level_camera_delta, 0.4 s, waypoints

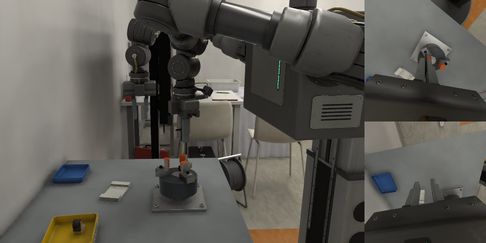R -147 254 1085, 0 100 0, 99 0 10, 26. L 7 278 893, 1 100 0, 35 0 -94, 4. Base. Camera 457, 0 25 97, 100 0 0

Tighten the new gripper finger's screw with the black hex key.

R500500500 L503500497500381499496 B500500500
